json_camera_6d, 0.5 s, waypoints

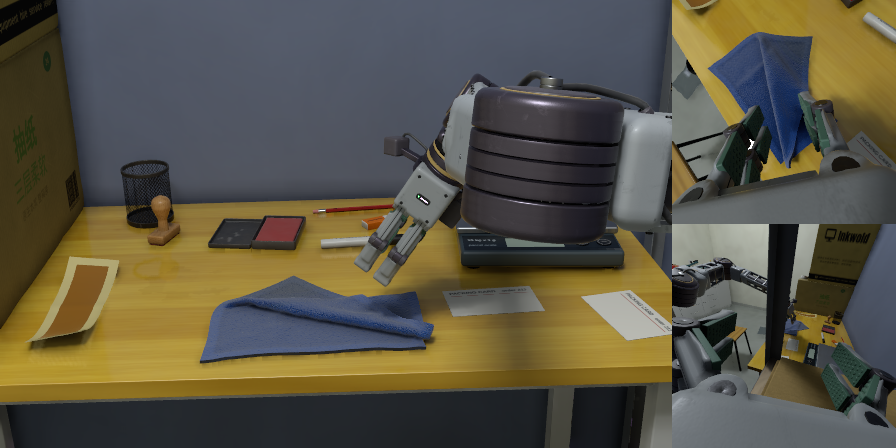R 717 -258 1140, -95 28 -16, -22 -20 96, 112. L 63 40 1145, -47 71 52, 38 -37 85, 48. Camera 580, -3 -92 -38
{"right": {"position": [0.717, -0.258, 1.140], "rotation": [-0.233, -0.940, -0.249, -0.217, -0.200, 0.956], "gripper": 0.112}, "left": {"position": [0.063, 0.040, 1.145], "rotation": [-0.800, -0.593, 0.094, 0.376, -0.374, 0.848], "gripper": 0.048}}

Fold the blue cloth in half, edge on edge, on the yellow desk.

{"right": {"position": [0.717, -0.258, 1.140], "rotation": [-0.232, -0.940, -0.250, -0.218, -0.201, 0.955], "gripper": 0.112}, "left": {"position": [-0.027, -0.003, 1.239], "rotation": [-0.700, -0.685, 0.203, 0.557, -0.345, 0.756], "gripper": 0.058}}
